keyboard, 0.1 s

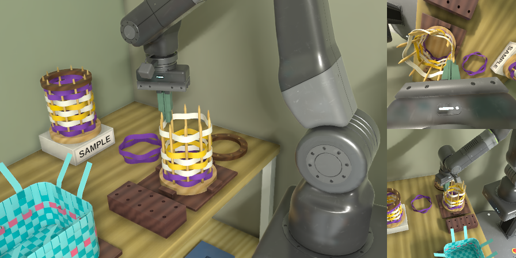R -80 450 909, 0 100 0, -98 0 21, 0. Camera 613, -2 47 88, 100 4 0

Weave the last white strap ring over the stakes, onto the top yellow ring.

> f8
